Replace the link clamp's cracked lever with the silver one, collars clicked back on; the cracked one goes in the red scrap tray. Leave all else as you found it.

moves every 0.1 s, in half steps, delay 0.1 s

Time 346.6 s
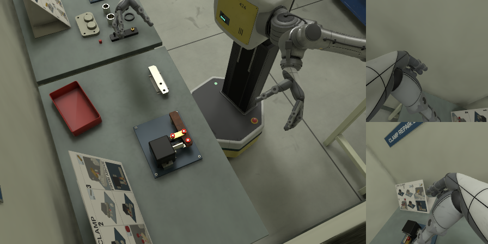C561 R468721472546547424415497447104t509490633i525612635m507613635r489613631e447735599 L580710375431545443431485571103t509510633i525388635m506387635r489387631e680694420

B514560491
B513553492
B511544493
B508534494
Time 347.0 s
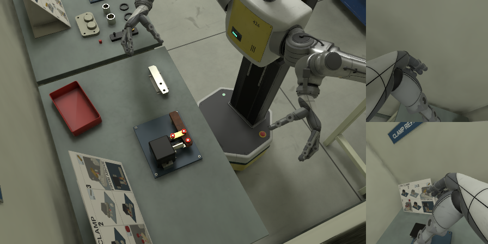C561 R477721451544547423414497449104t509490633i525612635m507613635r489613631e459735580 L587710351430545445433484573103t509510633i525388635m506387635r489387631e688694394

B505523496
B503511498
hold
hold
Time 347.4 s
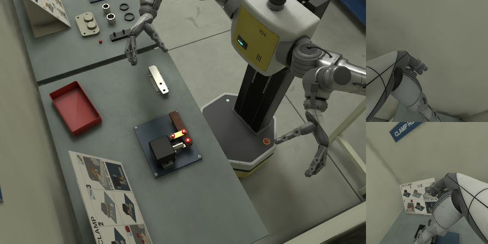C561 R481721443543547423413497450104t509490633i525612635m507613635r489613631e465735573 L589710342429545446434484573103t509510633i525388635m506387635r489387631e690694383

hold
hold
hold
hold
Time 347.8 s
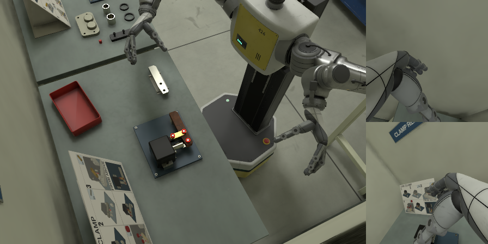C561 R480721444543547423413497450104t509490633i525612635m507613635r489613631e464735572 L588710342429545446434485573103t509510633i525388635m506387635r489387631e691694384

hold
hold
R501498504
R510496499498498494500
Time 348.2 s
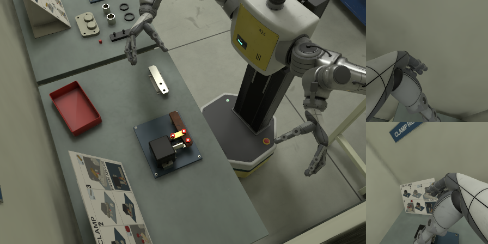C561 R480721444543547423413497450104t509490633i525612635m507613635r489613631e464735572 L588710342429545446434485573103t509510633i525388635m506387635r489387631e691694384

R525492494495494485500e497502492
R543486490491490473500e496504489
R561478486488484460500e494508483
R576468483486480446500e492512475
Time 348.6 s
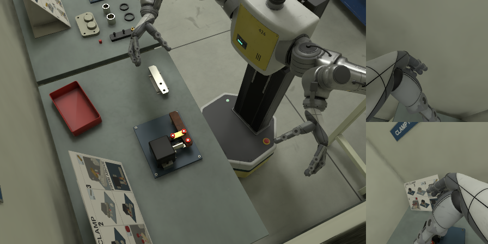C561 R485719442550540423415505447104t509490633i525612635m507613635r489613631e464736571 L588710342429545446434485573103t509510633i525388635m506387635r489387631e691694384

R585456482485476431500e491512467
R588444485484474417500e491516467
R582430487488474403500e490518459
R570420489492474391500e491516455
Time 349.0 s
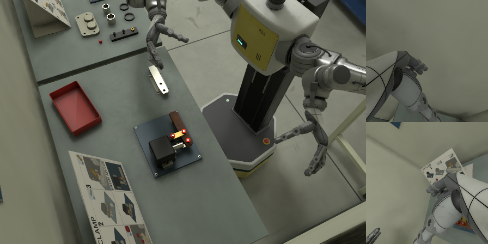C561 R503709439572503431434535433104t509490633i525612635m507613635r489613631e462737565 L588710342429545446434485573103t509510633i525388635m506387635r489387631e691694384

R552414485499472378500e490520446
R525418479506474367500e492520446
R497428467514476360500e493522441
R473448452523478355500e494522439
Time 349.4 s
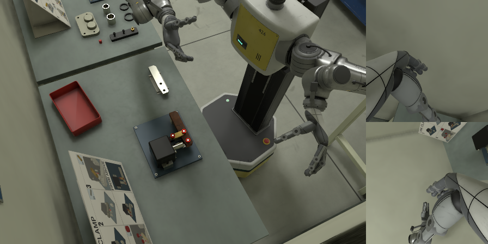C561 R513688434553437443505569428104t509490633i525612635m507613635r489613631e460740553 L588710342429545446434485573103t509510633i525388635m506387635r489387631e691694384

R453474436530482352500
R438506422537488354500
R432540413545494358500e500512437
R435578408550502362500e500508443
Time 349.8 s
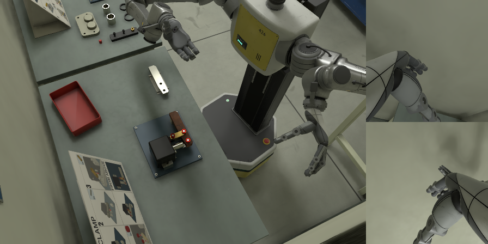C561 R502683422494427431568547444104t509490633i525612635m507613635r489613631e459742543 L588710342429545446434485573103t509510633i525388635m506387635r489387631e691694384

R448616410557508371500e502504442
R467644422563514379500e503500442
R490668438568518388500
R509678459570522402500
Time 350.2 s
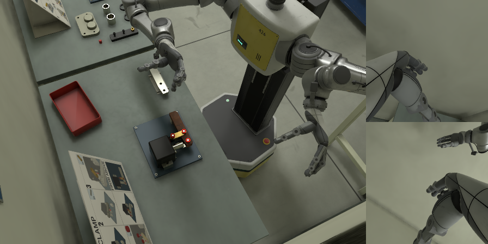C561 R489712400446500416584487447104t509490633i525612635m506613635r489613631e460744528 L588710342429545446434485573103t509510633i525388635m506387635r489387631e691694384

R528676482570524415500
R539668504569524428500
R545652521566524440500
R547630533562522452500
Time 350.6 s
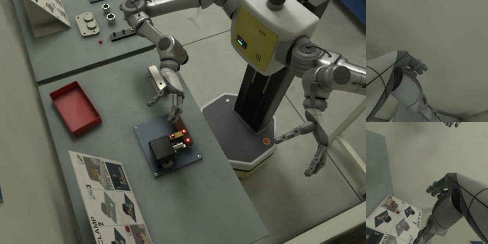C561 R495751398454566442561476424104t509490633i525612635m506613635r489613631e462744519 L589710342429545446434485573103t509510633i525388635m506387635r489387631e691694384

R543606540555520464500
R537584540546516474500
R529562537536512481500
R522542528525508487500
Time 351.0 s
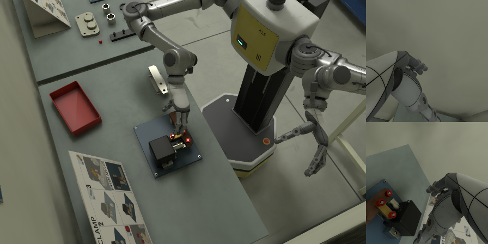C561 R503772405466590473546491412104t509490633i525612635m506613635r489613631e462743515 L589710342429545446434485573103t509510633i525388635m506387635r489387631e690694384

R513522519515506493500
R505506509
R501498504502500499500
hold
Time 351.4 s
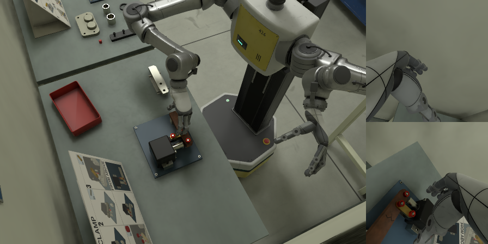C561 R506778410470594486542500409104t509490633i525612635m506613635r489613631e463743513 L588710342429545446434485573103t509510633i525388635m506387635r489387631e690694384

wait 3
R501498504
R501496504
hold
hold
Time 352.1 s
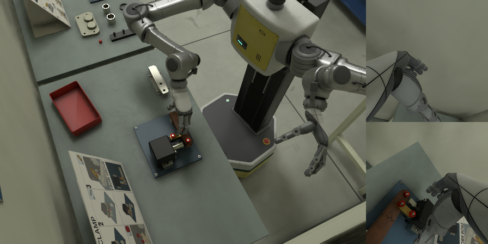C561 R506778410471595486542500409104t509490633i525612635m506613635r489613631e463742513 L588710342429545446434485573103t509510633i525388635m506387635r489387631e691694384

R499498504
hold
Rm500499500
Ri497500500m499484499r500491501
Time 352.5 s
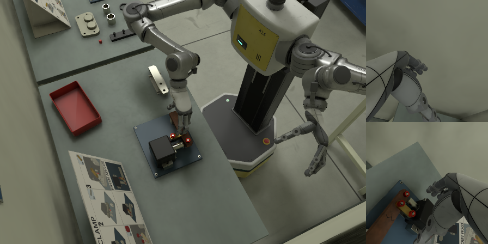C561 R506778410471595486542500409104t509490633i525612635m506613635r489613631e463742513 L588710342429545446434485573103t509510633i525388635m506387635r489387631e691694384

Ri494500500m498457486r499460495
Ri493500500m500442462r500434467
Ri495500499m501454450r500444446
Ri497500500m502479461r502473452
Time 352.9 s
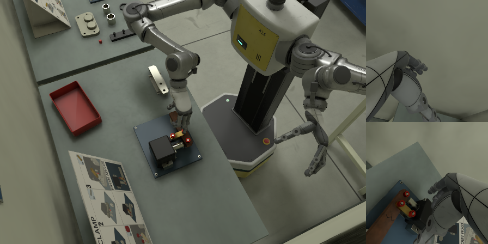C561 R506778410471595486542500409079t509490633i518612634m505558609r487556613e463742513 L588710342429545446434485573103t509510633i525388635m506387635r489387631e691694384

Rm501495482r501496473
Rm500499494r501500490
Rr500500495
R503502501t501505501i500494501m500500499r500500498
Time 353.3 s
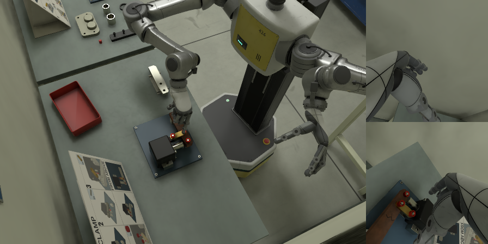C561 R506778410470595486542500409073t509490633i516612634m506547581r489543573e463742513 L588710342429545446434485573103t509510633i525388635m506387635r489387631e691694384

R507510502t502509501i500490501
R511516501t502511501i500488501
R511518501t502510500i500490500
R510520499t502510499i500490497
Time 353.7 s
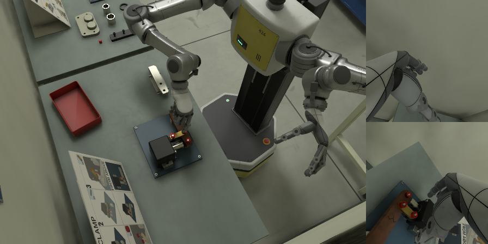C561 R507780409470595486542500409057t510500634i516600636m507547580r489543572e463744512 L588710342429545446434485573103t509510633i525388635m506387635r489387631e691694384

R510520499t502509496i500490494
R510518499t502509493i500490491
R509516501500502500500t503509490i500490491
R511518501t502510492i500490494
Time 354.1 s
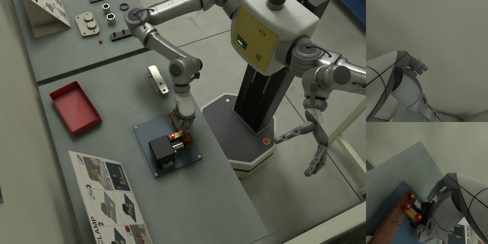C561 R509785409470595487542500409037t513513629i517586628m507547580r489543572e464747511 L588710342429545446434485573103t509510633i525388635m506387635r489387631e690694384

R511518501t502510495i501490497
R511520501t501508498i500497499
R510518499i500497500
R510516499t500503500i500498500
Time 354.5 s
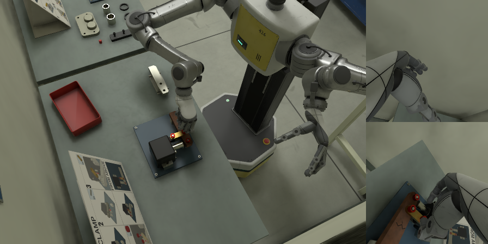C561 R511789408470595487542501409021t515524622i517577623m507547580r489543572e466751510 L589710342429545446434485573103t509510633i525388635m506387635r489387631e690694384

R511516501t498494503
R507512502t500506498i502488496m500500498r500501498
R503506501t500503499i500499500m500500501r500500499
Rt501509497i501496499m500500499
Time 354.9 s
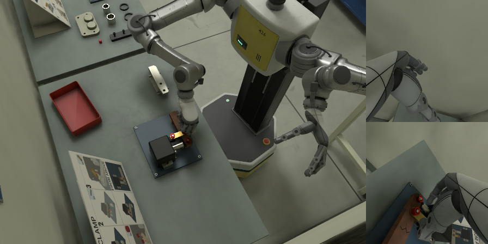C561 R513792408470595487542500409016t516526623i518569622m507547579r489544571e467754509 L589710342429545446434485573103t509510633i525388635m506387635r489387631e690694384

Rt500500501i499505502m500500501r500500501
Rt500499500
R501504504
R501518504t500499500
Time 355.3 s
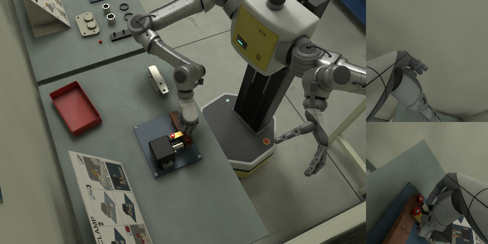C561 R513792408470595487542500409016t516528622i518573623m507547580r489544571e467754509 L588710342429545446434485573103t509510633i525388635m506387635r489387631e690694384

R499526504
R499528503
R501526502
R501522502
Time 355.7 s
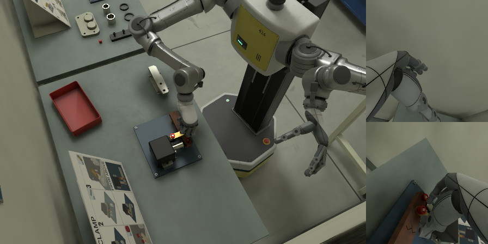C561 R513798408471595487542501409017t516527622i517573624m507547580r489544571e467757510 L588710342429545446434485573103t509510633i525388635m506387635r489387631e690694384

R501516504
hold
hold
hold
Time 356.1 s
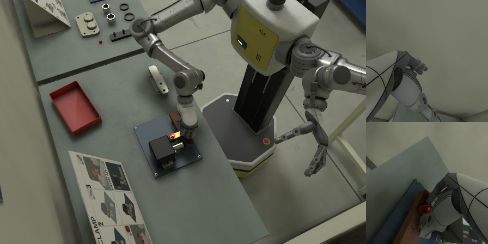C561 R513801408470595487542500409017t516527622i517573624m507547580r489544571e468760510 L588710342429545446434485573103t509510633i525388635m506387635r489387631e690694384

Rt500503500i500497500
R501498502t501505500i501495500
hold
Rt501505500i501495500
Rt501505500i500495500
Rt501505500i500495500
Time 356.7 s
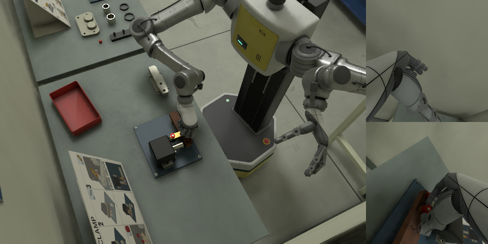C561 R513801408470595487542500409008t517533622i519568624m507547580r489544571e468760510 L588710342429545446434485573103t509510633i525388635m506387635r489387631e690694384

Rt501505500i500501500
Rt500504499i501494498
Rt501514494i503484492m500500497r500500497
Rt502522490i505475486
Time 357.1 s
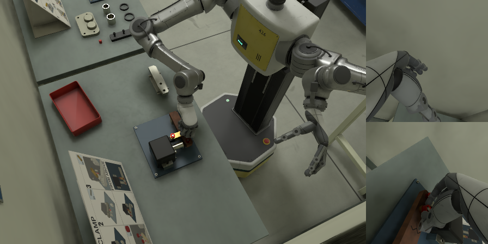C561 R513801408470595487542500409004t517537622i518567624m507547580r489544571e468760510 L588710342429545446434485573103t509510633i525388635m506387635r489387631e690694383

R501496502t502525488i505474484m500500496r500500497
R499488504t502525489i505475485m500500497r500500497
R499480504t502525488m500500497r500500497
R501470504t503525488m500500497r500500497
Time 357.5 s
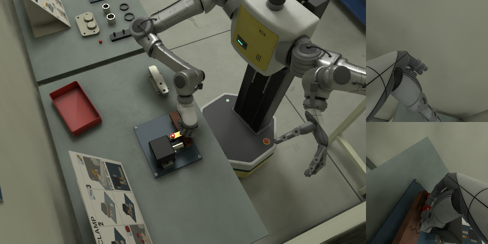C561 R513799408470595487542500409003t517537622i519565623m507547575r489544566e468759510 L588710342429545446434485573103t509510633i525388635m506387635r489387631e690694383

R501468502t503525488m500500497r500501497
R501466502t503525488m500500497r500501497
R501472502t503525488m500500497r500501497
Rt503525488m500500497r500501497
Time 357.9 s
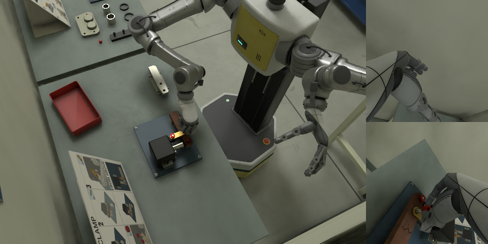C561 R513793408470595487542500409003t517537622i519565623m507547571r489545563e467755509 L588710342429545446434485573103t509510633i525388635m506387635r489387631e690694383

Rt503525488m500501498
R499498504t503525489m500501498r500501499
Rt503525489m500501499r500501499
R491498505t503525488m500501499
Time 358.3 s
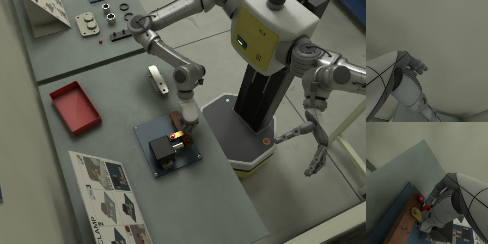C561 R513792408470595487542500409003t517537622i519565623m507548568r489546561e467754509 L588710342429545446434485573103t509510633i525388635m506387635r489387631e690694384

R473498509498500501500t503526488e491488518
R449498513t503526488
R424498519499500503500t503526488
R407500525t503526488
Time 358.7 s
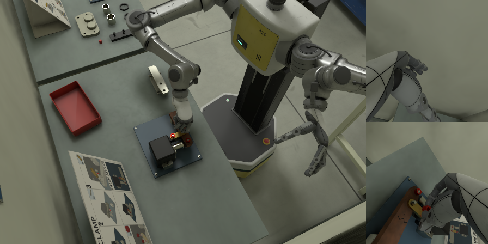C561 R505792409470594486542500409004t517537622i519565623m507549568r489546560e465752513 L589710342429545446434484573103t509510633i525388635m506387635r489387631e690694384

R400500528499500503500t503526488
R401510525t503526488
R407528523499500503500t503526488
R428554518t503526488
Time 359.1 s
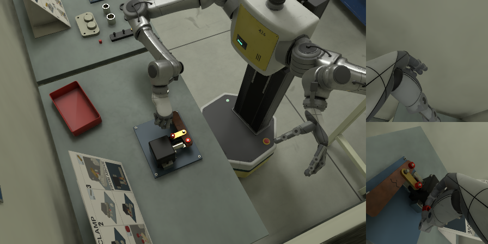C561 R482795414468594486542500409004t517537622i519565623m507549568r489546560e461749528 L588710342429545446434485573103t509510633i525388635m506387635r489387631e691694384

R460578512499502503500t503526488
R484582508t503526488i505476486
R497570505t503526488
R503550503t503526488
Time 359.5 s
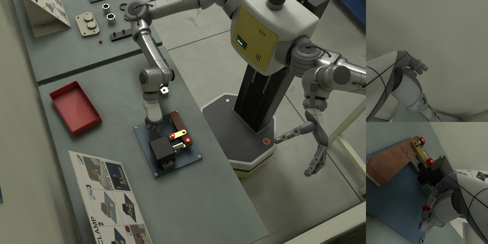C561 R477809415467593486541500409004t517537622i518565623m507549568r489546560e463756530 L588710342429545446434485573103t509510633i525388635m506387635r489387631e691694384

R503534501t503526488
R501518502t503526488
R501506502t503526488i505476486
Rt503526488
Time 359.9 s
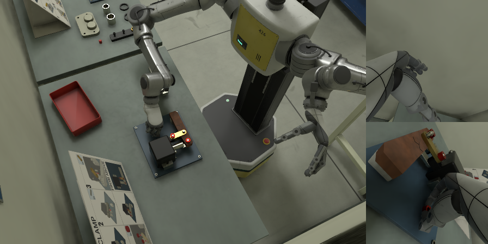C561 R477816415467593485541500409004t517537622i518565623m507549568r489546560e464761531 L589710342429545446434485573103t509510633i525388635m506387635r489387631e691694384

Rt503526488
Rt503526488
Rt501514495i502487494
R501498504t500501500i500499500
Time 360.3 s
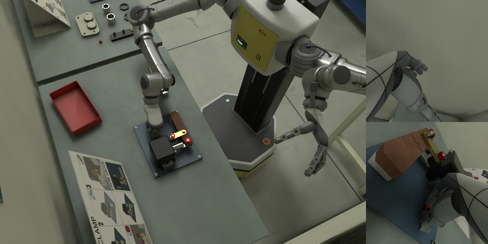C561 R477816415467593485541500409004t517537622i519565623m507549568r489546560e464761531 L588710342429545446434485573103t509510633i525388635m506387635r489387631e691694384

Rt500499500i500501500
hold
Rt500500499i500501500
Rt500500499i500501500
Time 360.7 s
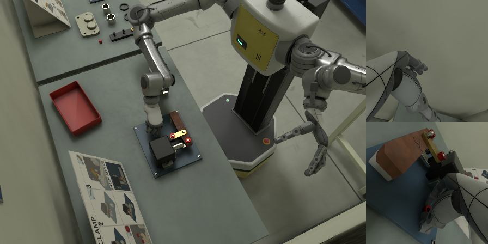C561 R477816416467593485541500409007t517535622i519567623m507549568r489546560e464761531 L588710342429545446434485573103t509510633i525388635m506387635r489387631e691694384

Rt499495500i499505500m500500501r500500501
Rt499494500i499507500m500499506r500498505
R501488502t499496500i499505500
R501472502t499497500i499504500m500500506r500499506
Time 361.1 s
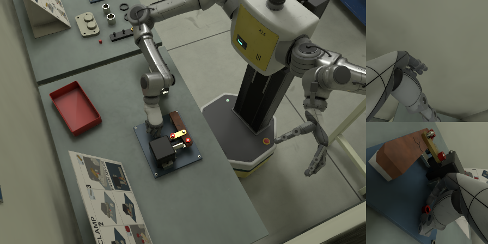C561 R477815416467593486541500409015t516530622i518573623m507548572r489545564e464761531 L588710342429545446434485573103t509510633i525388635m506387635r489387631e691694384

R501448502i500501500m500499506r500499506
R501424502m500499505r500499505
R511412496m500499504
R535414484m500500502r500500502e490446470
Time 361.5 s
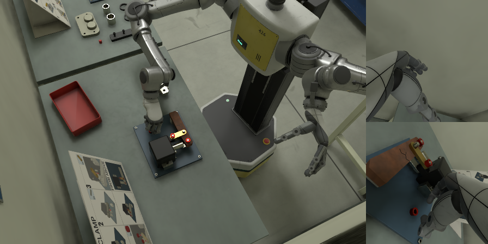C561 R477804415467593485541500409016t516528622i518574623m507547578r489544570e462755531 L588710342429545446434485573103t509510633i525388635m506387635r489387631e691694384

R558436472
R577464459r500500501
R586488454
R585500457
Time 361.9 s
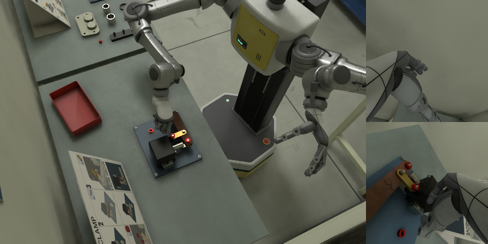C561 R490793408467593486541500409016t516528622i518574623m507547580r489544571e462749522 L589710342429545446434485573103t509510633i525388635m506387635r489387631e691694384

R565512467
R535528486
R512536498
R503532503
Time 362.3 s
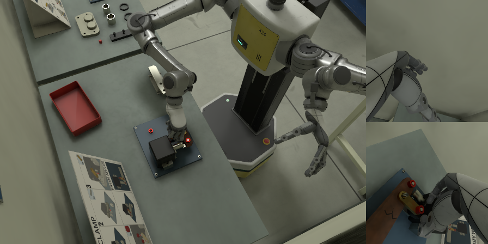C561 R501797402467593486541501409016t516528622i518574623m507547580r489544571e466754510 L589710342429545446434484573103t509510633i525388635m506387635r489387631e690694384

R501520502
hold
R501500502
Rt500501500i500499500
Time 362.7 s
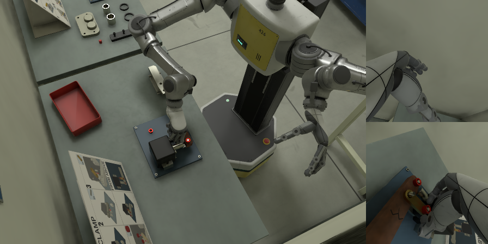C561 R501801402467593486541500409016t516528622i518574623m507547580r489544571e467757511 L588710342429545446434485573103t509510633i525388635m506387635r489387631e691694384

Rt501505500i501495500
R499498504
Ri500495500
Rt501504500i500495500
Rt501504500i500495500
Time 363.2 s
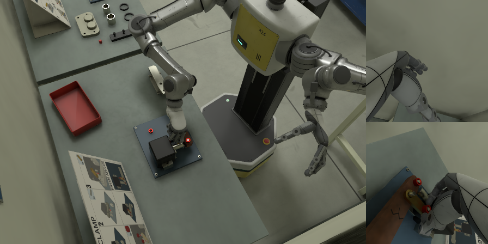C561 R501801402467593485541500409009t517533622i518569624m507547580r489544571e467757511 L588710342429545446434485573103t509510633i525388635m506387635r489387631e691694384

Rt501504500i500500499
Rt501504500i500501499
Rt501508497i502490496m500500499r500500499
Rt502517493i504480491m500500497r500500497
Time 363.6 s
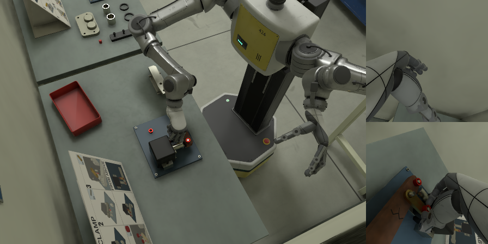C561 R501801403467593486541500409004t517537622i518568623m507547580r489544571e467757511 L588710342429545446434485573103t509510633i525388635m506387635r489387631e691694384

Rt502524489i505473485m500500496
R501492502t502524490r500500497
R501486504t503524489m500500497r500500497
R499474503t503524489m500500497r500500497
